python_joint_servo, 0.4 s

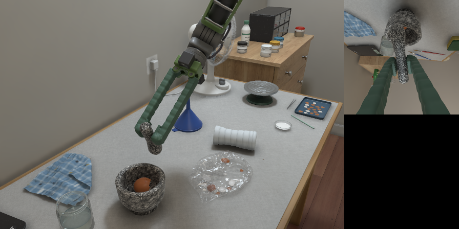R joints -8 66 79 53 70 21, 600 316 208, -36 71 -61, -80 -57 -19, 25. Torso joints 113. Camera 11 508 592, 81 -35 -48, -41 -91 -3
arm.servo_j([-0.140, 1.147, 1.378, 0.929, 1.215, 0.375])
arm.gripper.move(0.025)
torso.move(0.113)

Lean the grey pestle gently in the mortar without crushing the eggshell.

arm.servo_j([-0.125, 1.234, 1.420, 1.137, 1.367, 0.317])
arm.gripper.move(0.000)
